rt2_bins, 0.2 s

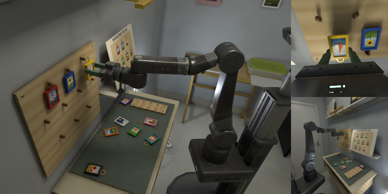R 722 -115 488, 93 -38 0, 38 93 0, 57. Base. Camera 574 741 953, -10 -80 -59, -100 8 6

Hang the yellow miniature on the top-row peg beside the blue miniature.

0 135 126 128 128 128 128 145 128 128 128
